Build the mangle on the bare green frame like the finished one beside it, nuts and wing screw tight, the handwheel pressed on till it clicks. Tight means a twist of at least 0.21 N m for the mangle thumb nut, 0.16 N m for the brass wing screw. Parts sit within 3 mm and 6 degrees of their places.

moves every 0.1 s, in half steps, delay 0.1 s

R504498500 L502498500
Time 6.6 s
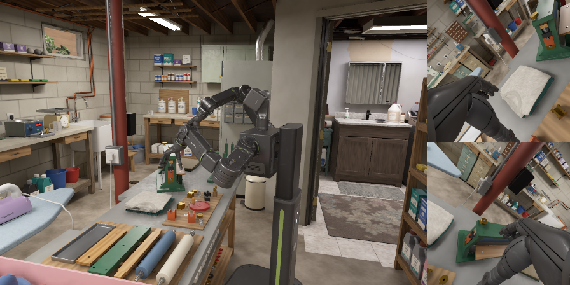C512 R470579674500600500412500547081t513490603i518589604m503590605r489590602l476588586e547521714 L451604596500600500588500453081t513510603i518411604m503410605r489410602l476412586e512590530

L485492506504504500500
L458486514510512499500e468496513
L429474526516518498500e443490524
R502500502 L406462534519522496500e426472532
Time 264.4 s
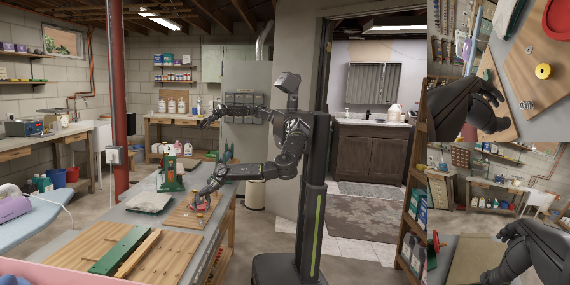C512 R482591807465588469425493566064t513501604i518577606m503578606r490578602l477577591e591557810 L487648569499586449600500498026t512480605i520441605m505441605r492467556l482467550e580594567

hold
hold
hold
L500518502e491504507
L497538506
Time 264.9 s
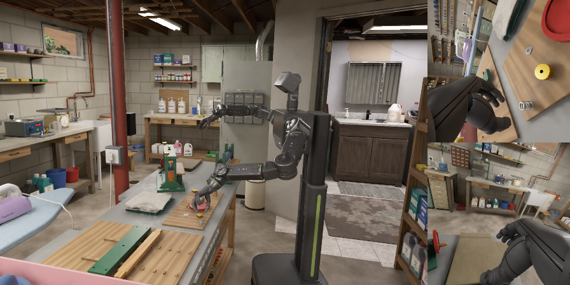C512 R482591807465588469425493566064t513501604i518577606m503578606r490578602l477577591e591557810 L487648569499586449600500498026t512480605i520441605m505441605r492467556l482467550e580594567

L497554506
L500558504
L500552502
L502540500
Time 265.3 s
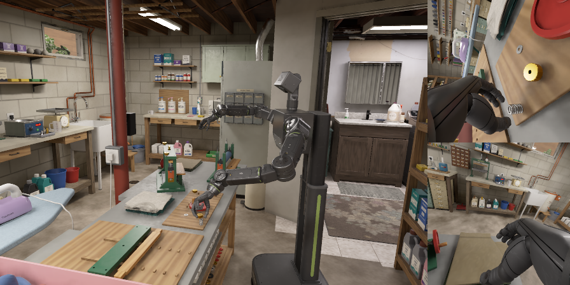C512 R482591807465588469425493566064t513501604i518577606m503578606r490578602l477577591e591557810 L486656570499586449600500498026t512480605i520441605m505441605r492467556l482467550e579596569

L502526500
hold
hold
hold
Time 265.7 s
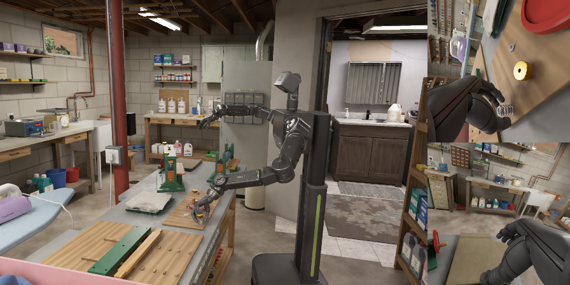C512 R482591807465588469425493566064t513501604i518577606m503578606r490578602l477577591e591557810 L486661570499586449600500498026t512480605i520441605m505441605r492467556l482467550e578599571

hold
Lt500496500i500503500m500502500
Lt500494500i500505500m500504500
Lm500504500
Lt500495500i500505500m500504500
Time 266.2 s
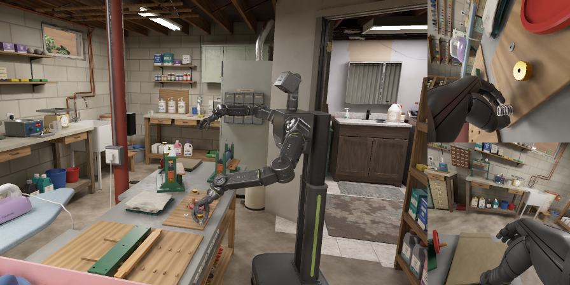C512 R482591807465588469425493566064t513501604i518577606m503578606r490578602l477577591e591557810 L486661570499586449600500498021t512477605i520444605m505443605r492467556l482467550e578599571

Lt500495500i500505500m500505500
Lt500495500i500505500
Lt500500499i500500499m500505500
Lt501494498i499502499m500501499r500500499
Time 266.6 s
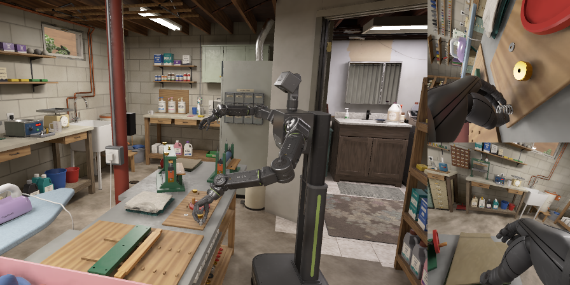C512 R482591807465588469425493566064t513501604i518577606m503578606r490578602l477577591e591557810 L486661570499586449600500498013t512474605i520448606m505448606r492467556l482467550e578599571

Lt502489496i499504498m500502498r500500498l500500498
Lt501490497i499504499r500500497l501500498
L502498500t501492498
L502490500m500503499r500500498l501500498
